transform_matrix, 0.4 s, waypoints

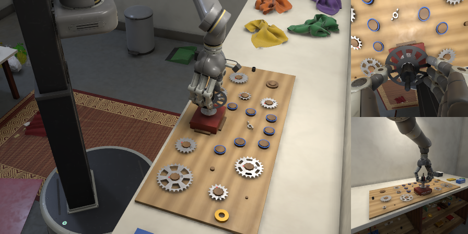R 434 -265 140, 0 0 -100, -77 -64 0, 87, tips 0 -56 176, 30 49 178, 0 54 178, -30 50 178. Base. Camera 22 -1268 924, 21 74 -64, 96 -28 -1
matrix: 0.635 -0.772 -0.005 0.434 -0.772 -0.635 -0.001 -0.265 -0.002 0.004 -1.000 0.140; gripper: 0.087; thumb: 0.000 -0.056 0.176; index: 0.030 0.049 0.178; middle: 0.000 0.054 0.178; ring: -0.030 0.050 0.178
base: 0.000 0.000 0.000

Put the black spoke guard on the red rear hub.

matrix: 0.648 -0.762 -0.003 0.433 -0.762 -0.648 -0.002 -0.266 0.000 0.003 -1.000 0.162; gripper: 0.098; thumb: 0.000 -0.061 0.176; index: 0.030 0.059 0.178; middle: 0.000 0.059 0.178; ring: -0.030 0.059 0.178
